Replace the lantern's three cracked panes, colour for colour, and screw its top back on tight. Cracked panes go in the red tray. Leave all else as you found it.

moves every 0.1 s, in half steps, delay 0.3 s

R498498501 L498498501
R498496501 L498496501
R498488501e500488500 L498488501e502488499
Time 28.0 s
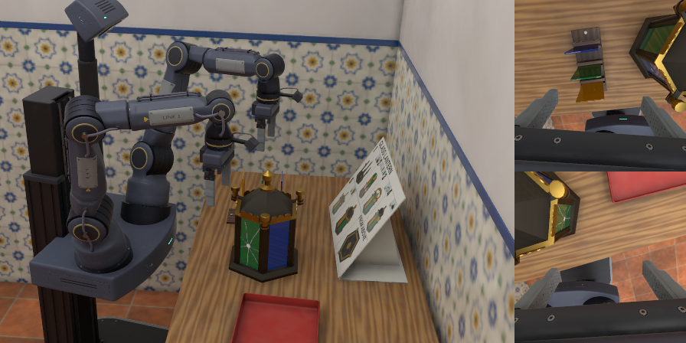C525 R481692617500600500474500403110e404640605 L512692703500600500474500403110e446640745

R498476501e500474500 L497474499e500474500
R498464501e500462500 L497462499e500462500
R498454501e500458500 L498454501e500458500
R498444501e502456499 L498446501e502456499
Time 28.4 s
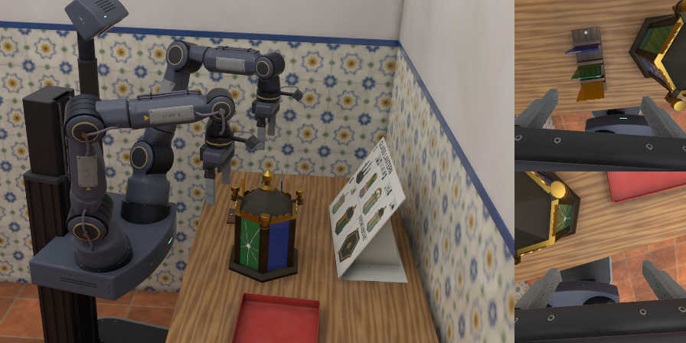C525 R482690617500600500474500403110e404640605 L512690703500600500474500403110e446640745

R498446501e502456499 L498446501e502456499
R497452499e500456500 L498450501e501456497
R497454499e500456500 L498454501e501456497
R498452501e500456500 L498454501e500456500
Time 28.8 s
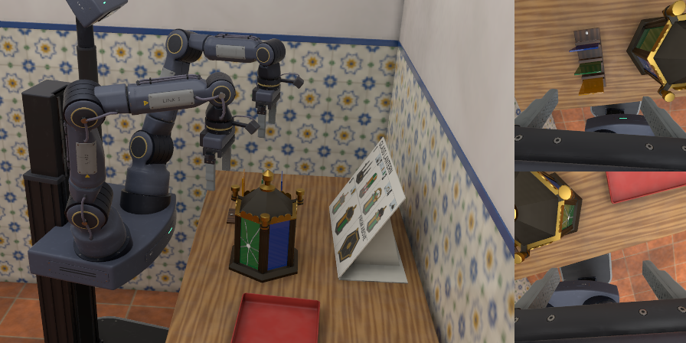C525 R482680617500600500474500403110e405631605 L512680703500600500474500403110e446631745

R498456501e500458500 L498458501e500458500
R498460501e500458500 L498460501e500458500
R498458501e500458500 L497458499e500458500
R498456501e500458500 L496456502e500458500
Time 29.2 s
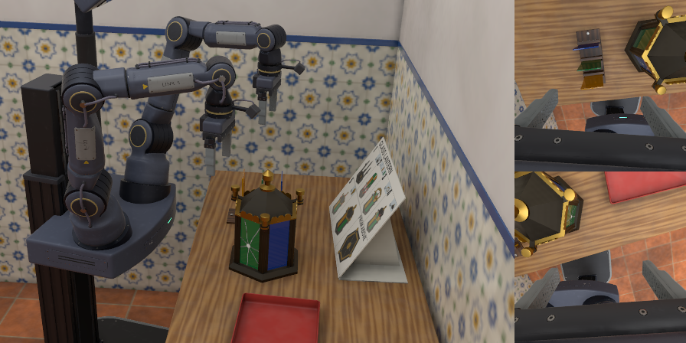C525 R481670617500600500474500403110e405622605 L512670703500600500474500403110e446622745

R498458501e500458500 L496458502e500458500
R498458501e500458500 L498456501e502458499
R498456501e500458500 L497456499e502458499
R498456501e500458500 L498458501e502458499
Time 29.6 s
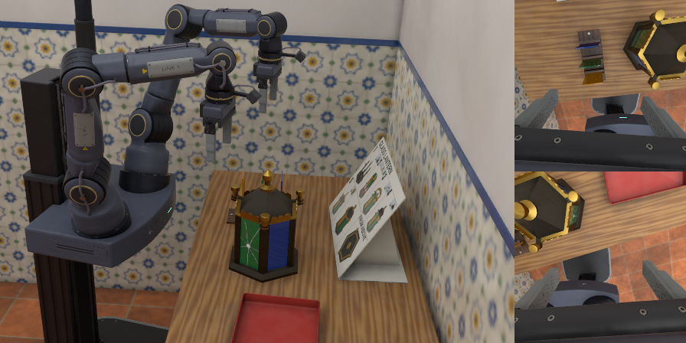C525 R482662617500600500474500403110e405613605 L512661703500600500474500403110e446613745

R496458500e500458500 L498460501e500458500
R496460500e500458500 L498460501e500458500
R498468501e500458500 L497466499e500458500
R498478501e502468499 L498476501e501466502
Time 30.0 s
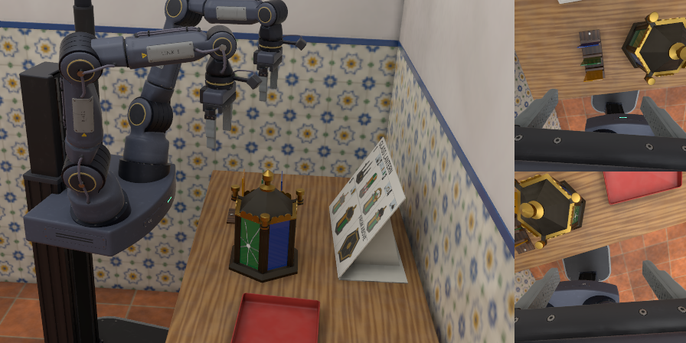C525 R482653617500600500474500403110e405604605 L512653703500600500474500403110e446604745

R498490501 L498490501
hold
hold
hold
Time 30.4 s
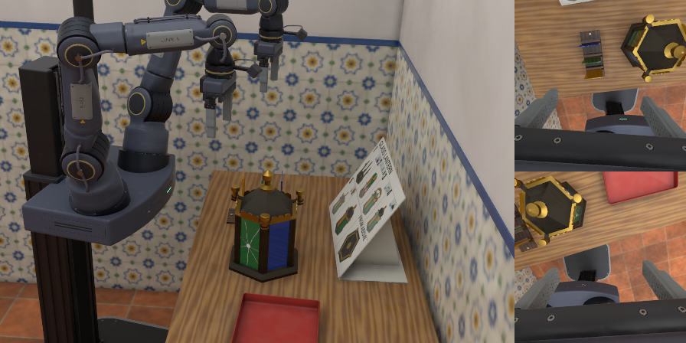C525 R481647617500600500474500403110e404595605 L512647703500600500474500403110e446595745

hold
B500500501
B500500507
B499500519
B498500533
B497501547
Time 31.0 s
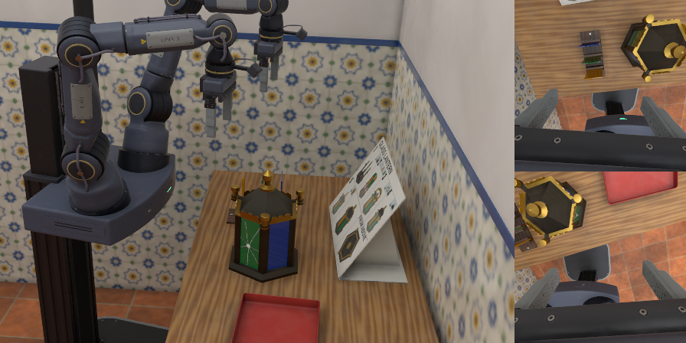C525 R482647617500600500474500403110e405595605 L512647703500600500474500403110e446595745

B496501558
B496500567
B496500571
B495501577
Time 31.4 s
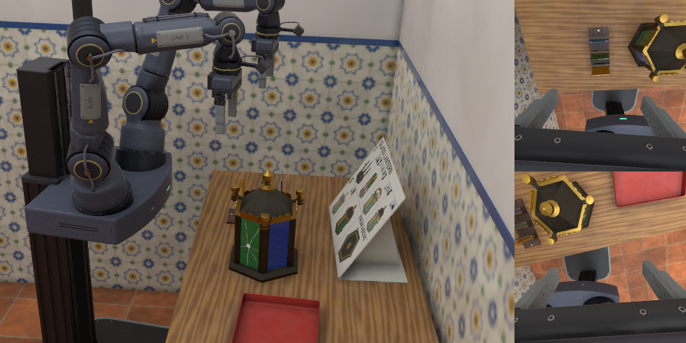C525 R487647625500600500483500401110e411595607 L509647713500600500483500401110e440595750

B495501576
B495500576
B496500569
B497500561
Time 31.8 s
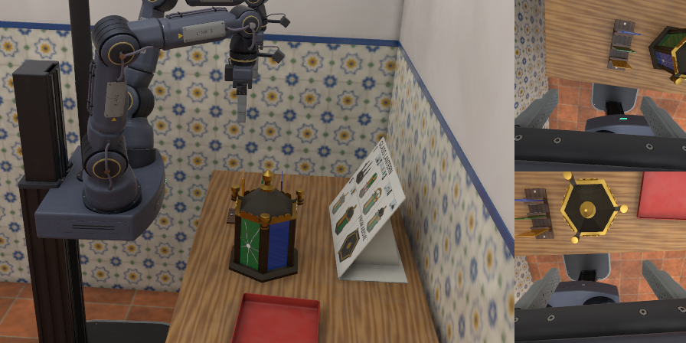C525 R495647646500600500503500400110e425595612 L499647737500600500503500400110e424595759

B497501553
B497501540
B498500526
B500500512
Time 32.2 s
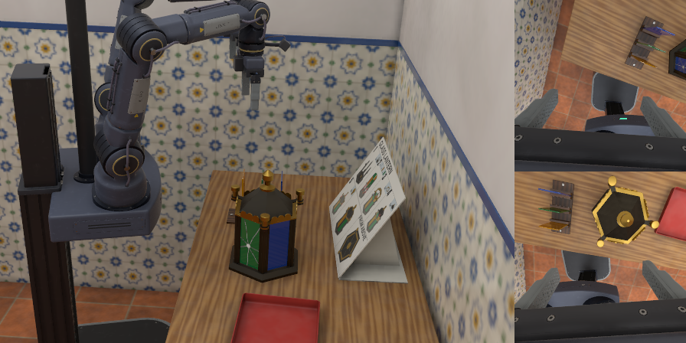C525 R499647668500600500524500403110e437595621 L485647758500600500524500403110e407595764

hold
hold
hold
hold
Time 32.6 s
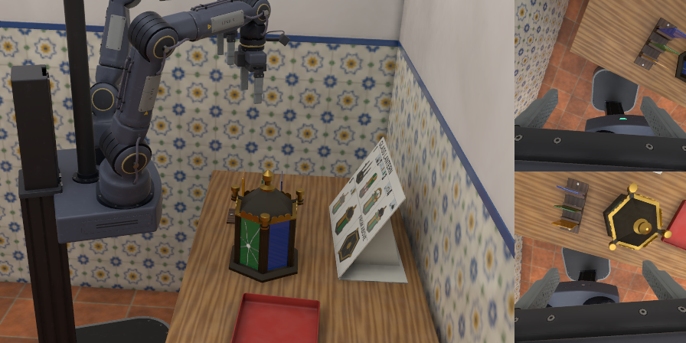C525 R499647678500600500532500405110e442595625 L477647766500600500532500405110e400595765

R496502495500518500495 L477498516500496500500
R494512492500540500485 L455500535500492500500
R488536488500564500500 L433498555500488500500
R486560485500580500475 L421498565500486500500
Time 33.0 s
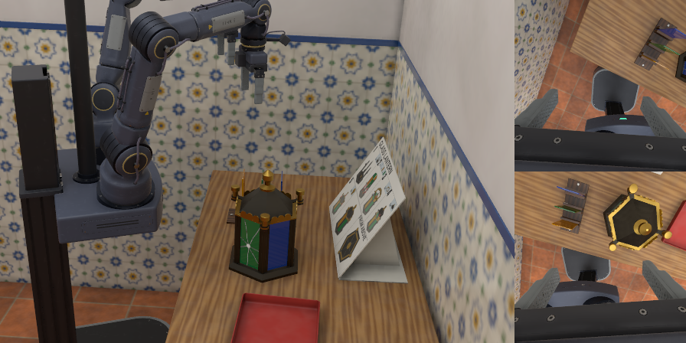C525 R500647678500600500532500405110e442595625 L478647766500600500532500405110e400595765

R484576481500592500500 L412498574500484500500
R484578481499594498487 L412498574500484500500
R486578480499594498500 L416498570500486500500
R486578480502596499490 L422500563500488500500
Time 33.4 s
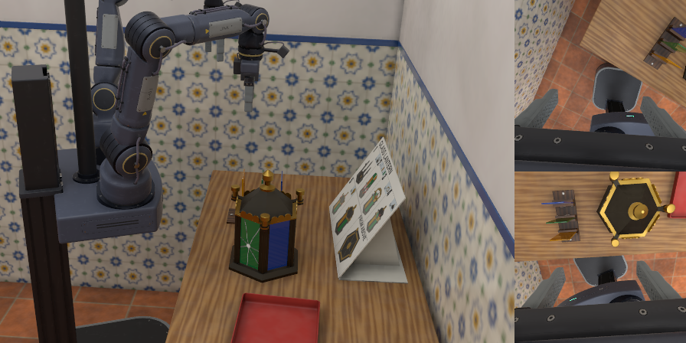C525 R498655675499600500490500401087e440595624 L465647777500600500539500408110e388595767

R486578480502596499500 L438500550501490502500
R484580481500596500490 L455498535501492502500
R484580481500596500500 L476498519
R486580480500596500491
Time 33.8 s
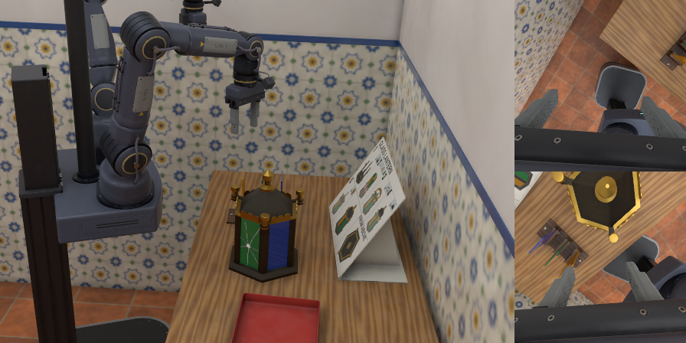C525 R495672672500600500429500430064e438595622 L448647791501600499549499413110e374595766

R486576480499594498500
R487572482499584498500
R489562487500554500500
R495550494500524500500
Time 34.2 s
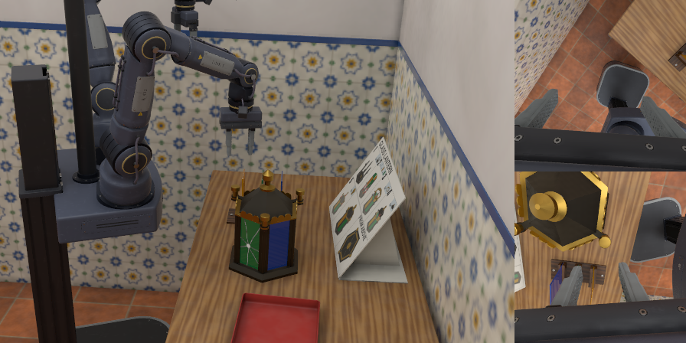C525 R493689668500600500400500491045e439595623 L442647796500600500552500414110e371596765

R496530497
R497510499
R497500499502500499500
hold
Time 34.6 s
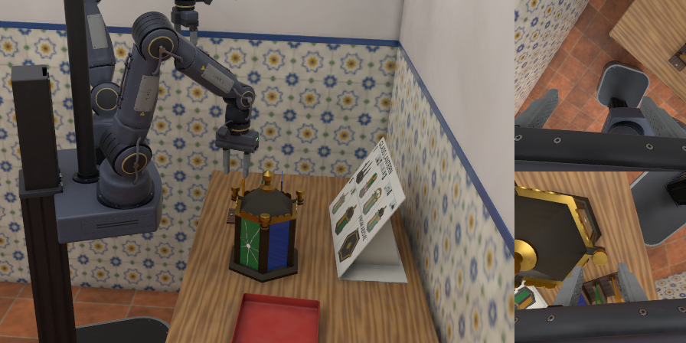C525 R491702665499600499406500533045e444596626 L442647796500600500552500414110e371596765

hold
hold
hold
R497498499 L495498498
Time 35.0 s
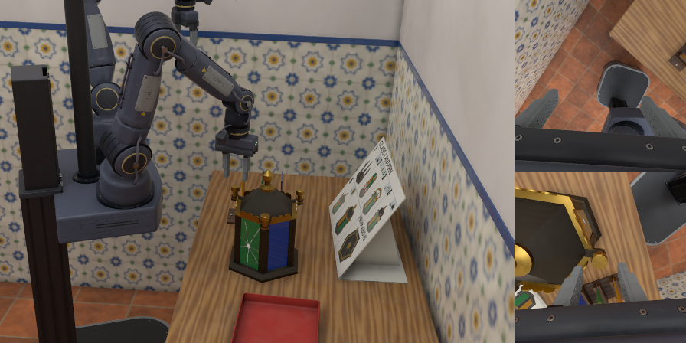C525 R491704665500600500406500534045e444596626 L442647796500600500552500414110e371596765

hold
R497498499
hold
hold
R498520496500502500495
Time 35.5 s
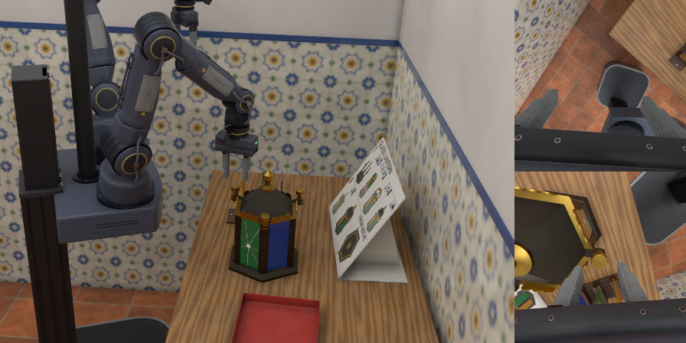C525 R491704665500600500406500533045e444596626 L442647796500600500552500414110e371596765

R499542494
R497548495
R498538496
R498520496
R497506499
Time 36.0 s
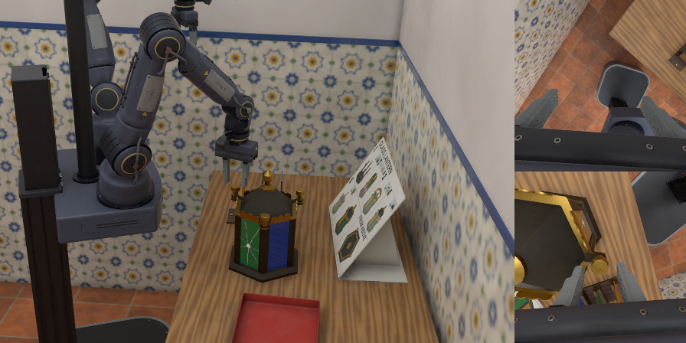C525 R491709665499600500406500534040e447596628 L442647796500600500552500414110e371596765

R497500499
R497500499499500498474 L497498499
hold
R499498498500500500500
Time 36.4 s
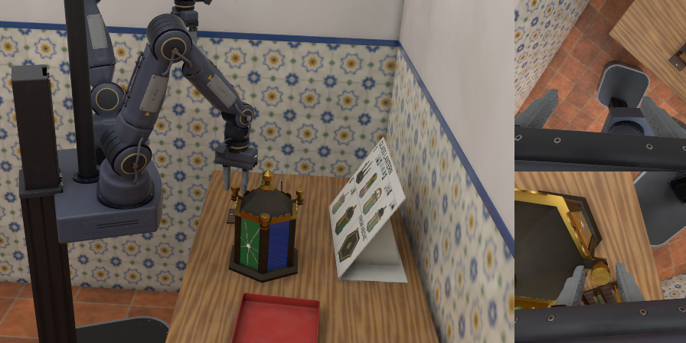C525 R491713665500600500406500534040e450597630 L442647796500600500552500414110e371596765

hold
hold
hold
hold
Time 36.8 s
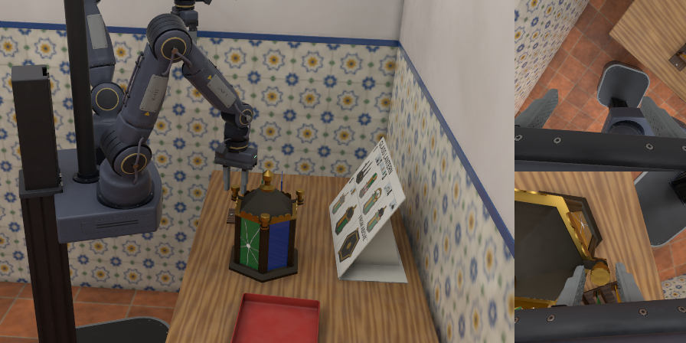C525 R491713665500600500406500534032e450597630 L442647796500600500552500414110e371596765

hold
R500498500500450500500
R500498500500400500500
R498498501502376499500
R498498501502376499500
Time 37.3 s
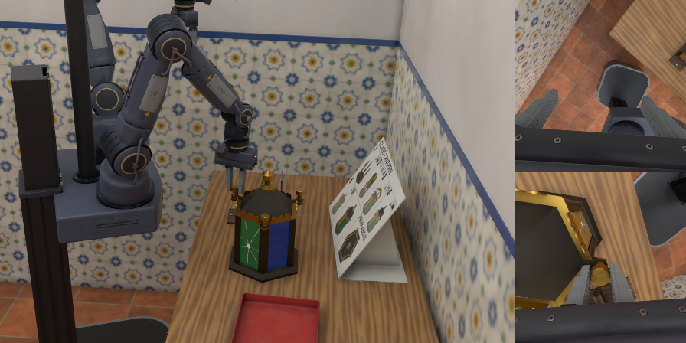C525 R491713665500600500405500532024e450597630 L442647796500600500552500414110e371596765

R498498501500374500500
R497498499500376500500
R497498499500378500500
R497498499500376500500
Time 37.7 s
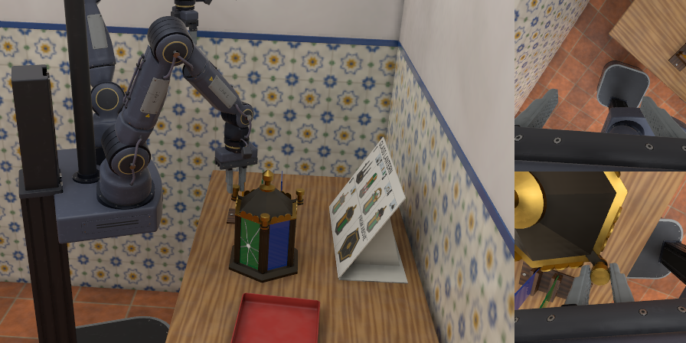C525 R491713665500600500415500447024e451598628 L442647796500600500552500414110e371596765

R497498499500378500500
R497498499500378500500e508510480
R497498499500376500500
R497498499500374500500
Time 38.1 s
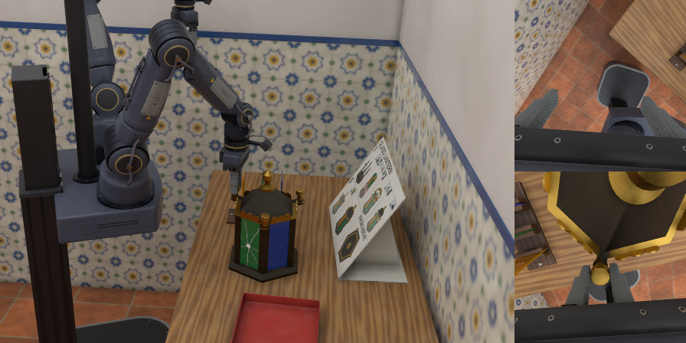C525 R491713665500600500488500401024e452599625 L442647796500600500552500414110e371596765

R496498497500376500500
R496498497500376500500
R496498497500376500500
R496498497498376501500
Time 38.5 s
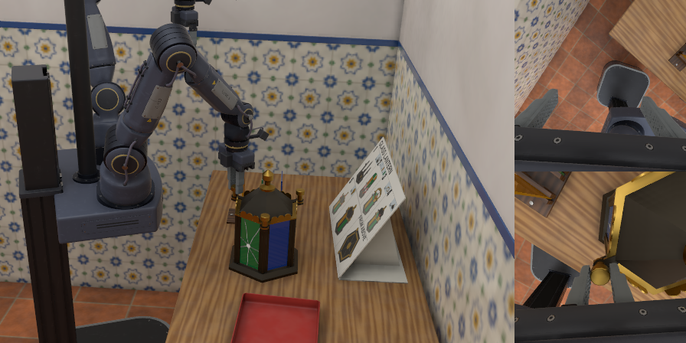C525 R491713665500600500570500429024e454601621 L442647796500600500552500414110e371596765

R498498496498376501500
R498498496500374500500
R498498496500376500500e512514479
R498498496500376500500
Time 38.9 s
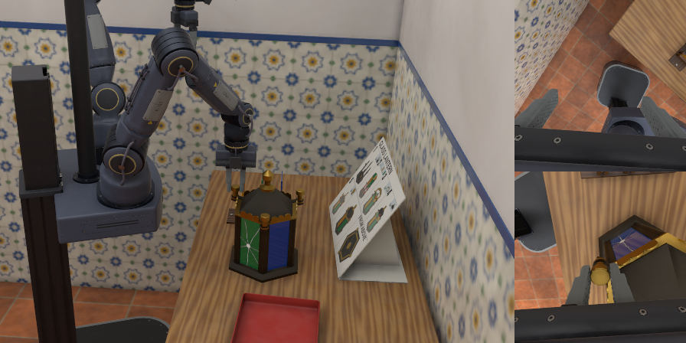C525 R491713665500600500600500510024e455602618 L442647796500600500552500414110e371596765

R499498498500376500500
R499498498500384500511
R499498498500424500500
hold
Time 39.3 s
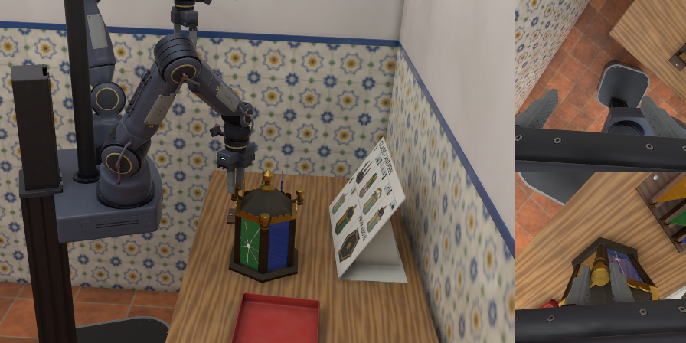C525 R491713665500600500554500584024e457605614 L442647796500600500552500414110e371596765

hold
R497500499500508500500
R497500499500550500500
R497500499500596500500
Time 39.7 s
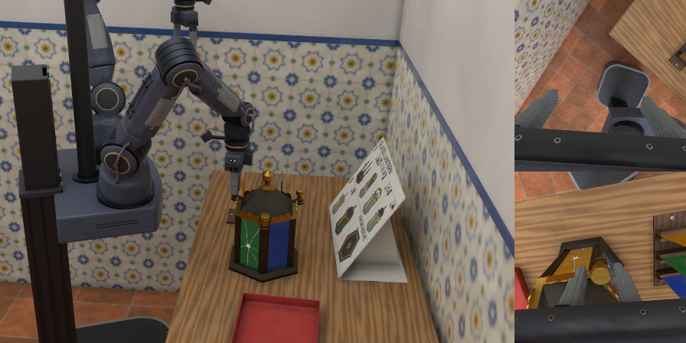C525 R491713665499600500512500599035e458606612 L442647796500600500552500414110e371596765

R497498499499620498500
R498498501500622500500
R500498500500624500500
R500498500500622500500
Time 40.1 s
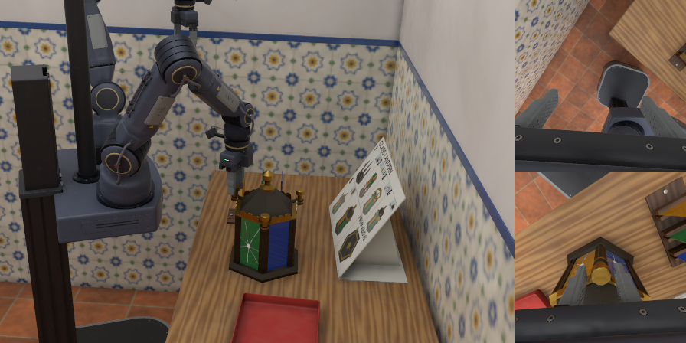C525 R491713665499600500555500584035e458605614 L442647796500600500552500414110e371596765

R497498499500622500500
R496498497500626500500
R497500499500624500500
R500500500500626500500e496496511
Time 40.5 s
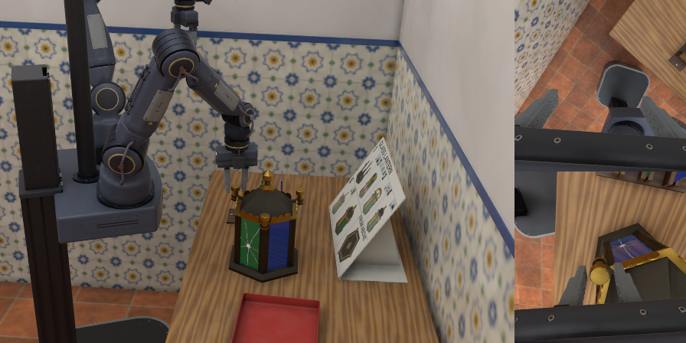C525 R491713665500600500600500510035e456603618 L442647796500600500552500414110e371596765

R499498498500626500500
R496498497500622500500
R497498499500624500500
R497500499500626500500
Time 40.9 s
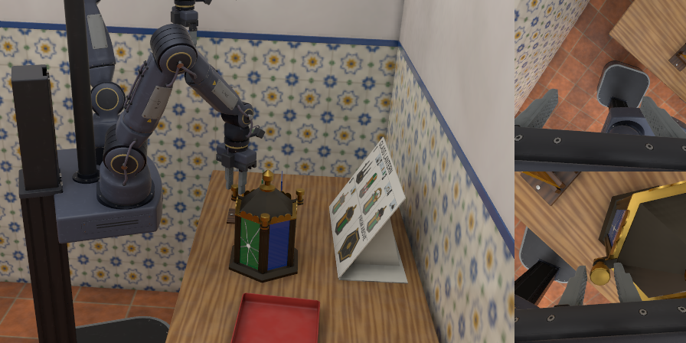C525 R491713665500600500570500428035e454601621 L442647796500600500552500414110e371596765

R500498500500624500500
R497498499500624500500
R497498499500624500500
R497500499500622500500
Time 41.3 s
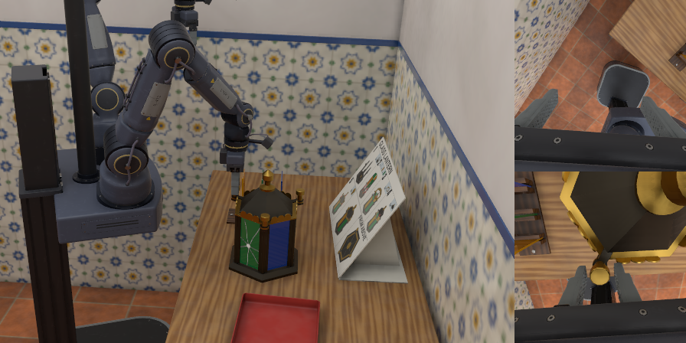C525 R491713665500600500487500401035e453600624 L442647796500600500552500414110e371596765

R499500498500624500500
R499498498500622500500e495496509
R497498499499624498500
R497498499499618498500
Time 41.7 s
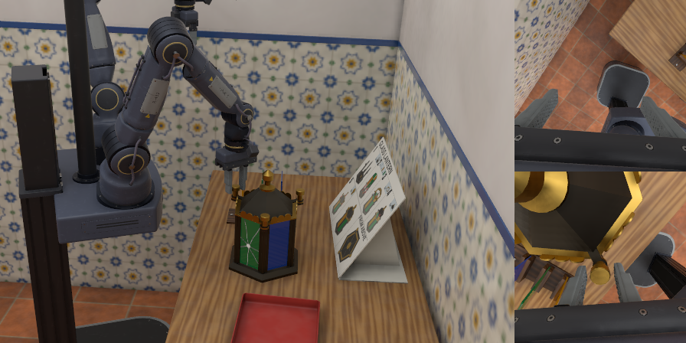C525 R491713665500600500414500449035e451598627 L442647796500600500552500414110e371596765

R497500499500574500500
R499500498500526500500
hold
R497498499
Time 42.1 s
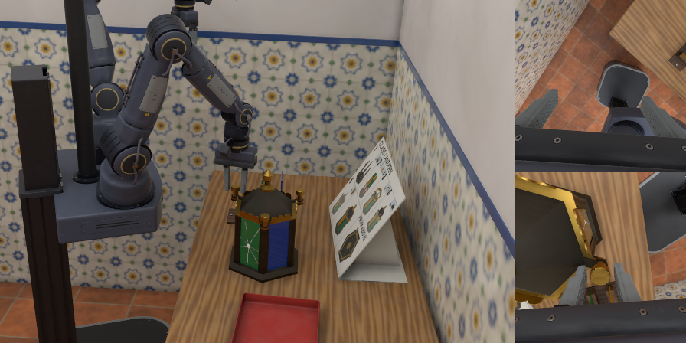C525 R491713665500600500405500530035e450597630 L442647796500600500552500414110e371596765

hold
hold
R497498499502500499485
hold
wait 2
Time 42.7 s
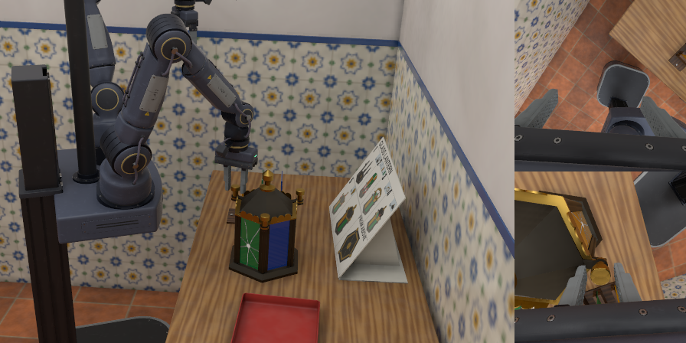C525 R491713665500600499406500534035e450597630 L442647796500600500552500414110e371596765

hold
hold
hold
hold
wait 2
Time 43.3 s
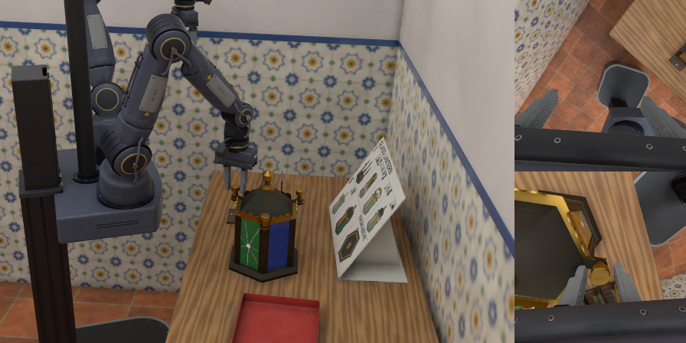C525 R491713665500600500406500534034e450597630 L442647796500600500552500414110e371596765

R499500498500474500500
R499500498500426500500
R499500498500390500500
R497500499500378500500
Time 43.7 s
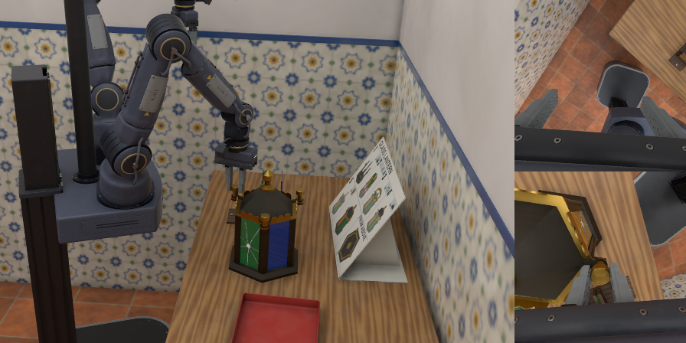C525 R491713665500600500406500533025e450597630 L442647796500600500552500414110e371596765

R497500499500374500500
R497500499500378500500
R497500499500376500500
R497500499500378500500
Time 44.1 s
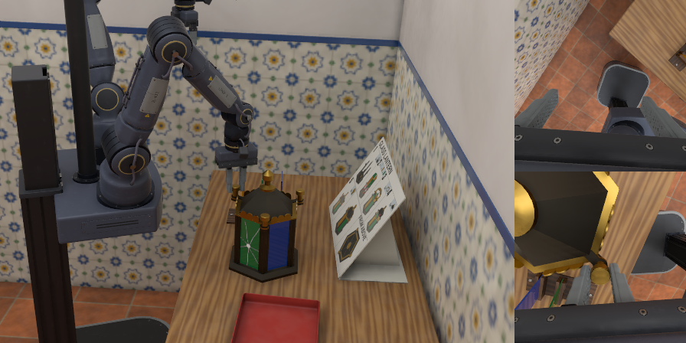C525 R491713665500600500410500457025e451598628 L442647796500600500552500414110e371596765

R497500499500374500500
R497500499500376500500e508508480
R497500499500378500500
R497500499500376500500
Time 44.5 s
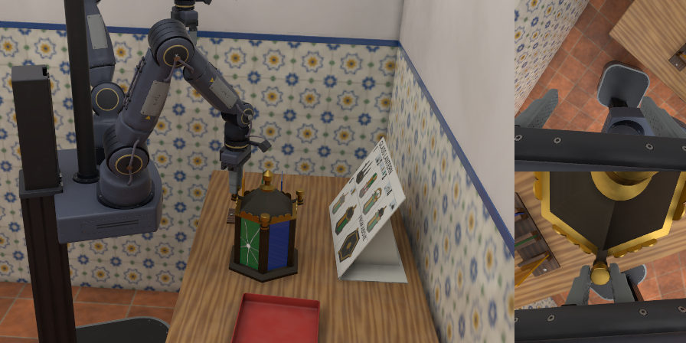C525 R491713665500600500477500403025e452599625 L442647796500600500552500414110e371596765

R497500499500378500500
R497500499500376500500
R497500499500376500500
R497500499500376500500
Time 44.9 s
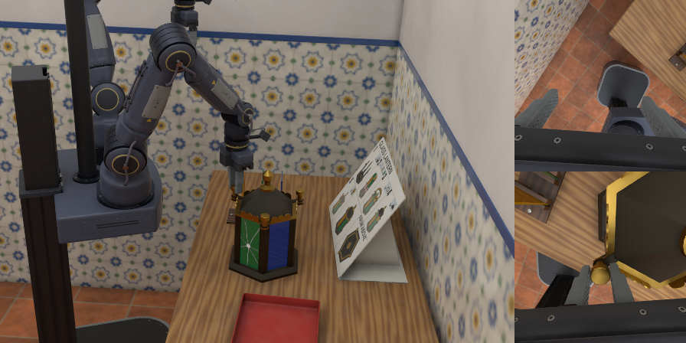C525 R491713665500600500562500421025e454601621 L442647796500600500552500414110e371596765

R498500496500376500500
R498500496500376500500
R499500498500376500500e512512479
R499500498500376500500
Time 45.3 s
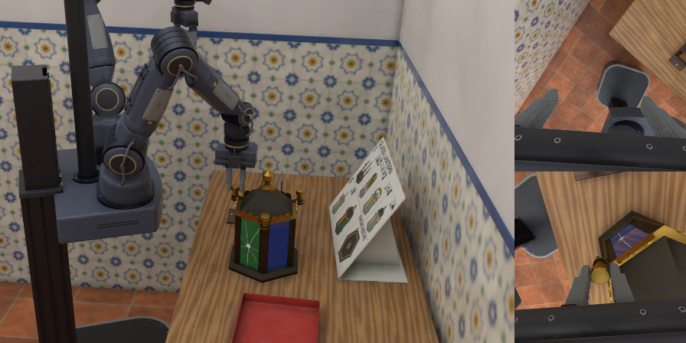C525 R491713665500600500600500499025e455602619 L442647796500600500552500414110e371596765

R499500498500376500500
R499500498500378500500
R499500498500402500510
R499500498500448500500
